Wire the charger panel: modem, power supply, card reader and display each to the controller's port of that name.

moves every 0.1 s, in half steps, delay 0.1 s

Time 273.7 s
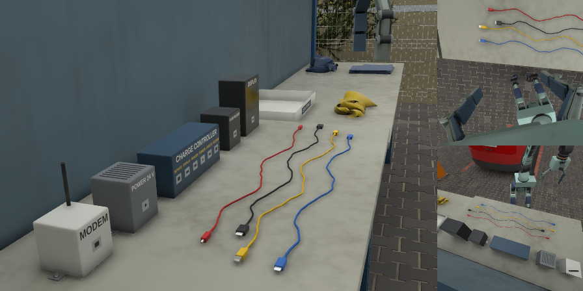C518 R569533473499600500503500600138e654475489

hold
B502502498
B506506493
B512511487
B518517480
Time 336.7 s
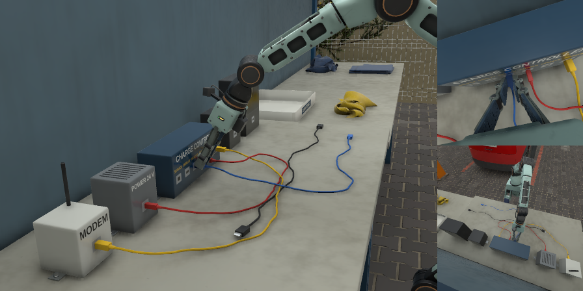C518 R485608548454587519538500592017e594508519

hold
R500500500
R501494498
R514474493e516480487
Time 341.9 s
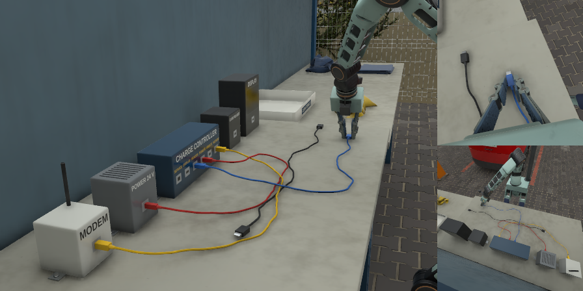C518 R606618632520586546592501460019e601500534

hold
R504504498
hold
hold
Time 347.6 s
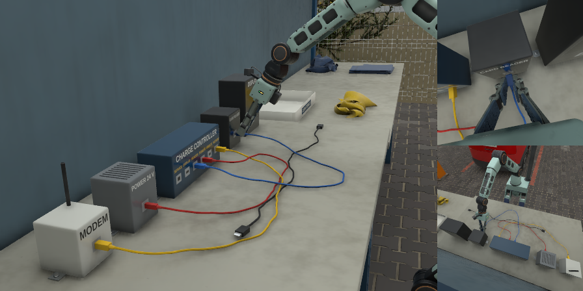C518 R516608620455587518538500593015e612503568

R467496514
R467494514505502509500
R468492513
R470492514
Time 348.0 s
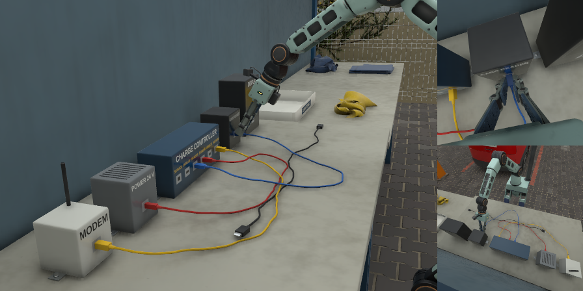C518 R515608621454586519538500592015e612504569

R482496509503500505500
R495498503500500503500
R500498500502500501500
R503500500500500500500
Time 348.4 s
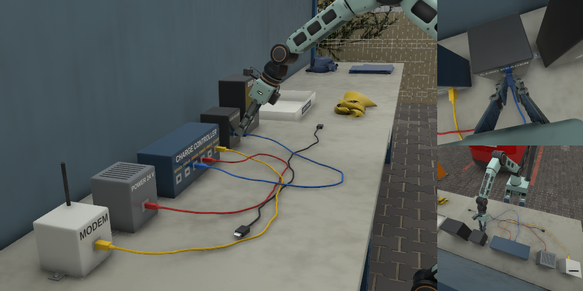C518 R515608621454587519538500592015e612504569

R504500498
hold
hold
R501500498501500498517
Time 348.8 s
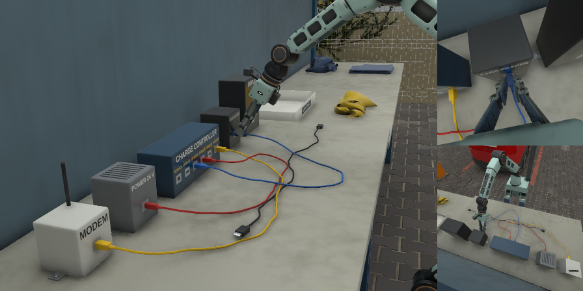C518 R515608621453586519538500592015e612503569

R500500500
R499500502
hold
hold
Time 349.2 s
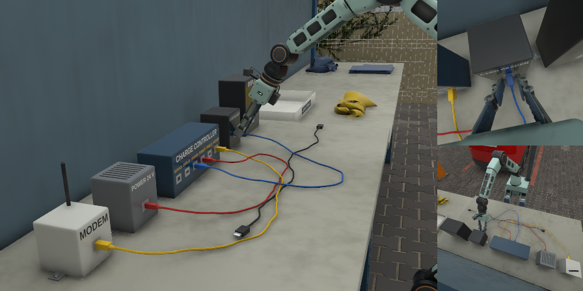C518 R515608621454587519538500592033e612503568

R501494498
R512474495
R524454484
R528448458500498500500
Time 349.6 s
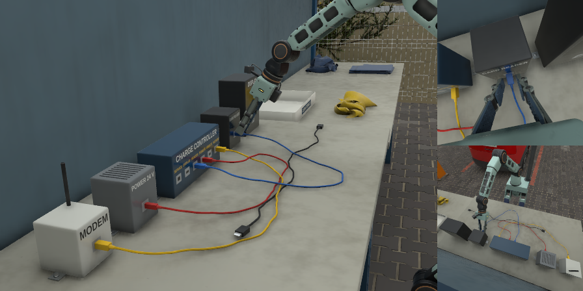C518 R517604620454586520538499592033e613501567

R519454430498494499500
R505474410498488499500
R493494400498484499500
R487506395500480500500
